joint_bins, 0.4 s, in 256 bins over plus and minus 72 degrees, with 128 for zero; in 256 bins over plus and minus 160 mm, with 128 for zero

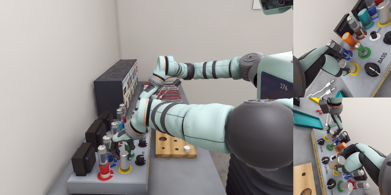R joints 73 51 -47 108 90 -90 59, 533 -89 181, 0 0 -100, 82 57 0, 23, tips 13 22 104, 17 59 105, 4 57 104. L joints 95 49 -89 91 78 -58 77, 606 83 109, 1 -2 -100, -96 28 -1, 23, tips 12 -20 104, 18 -56 105, 3 -55 105. Torso joints 224. Base. Camera 498 578 494, 5 -94 -35, -100 -4 -3

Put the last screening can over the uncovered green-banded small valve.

128 128 128 128 128 128 128 27 128 126 128 128 129 129 128 129 129 128 128 128 128 128 128 128 83 127 136 129 129 121 129 128 125 129 128 128 128 128
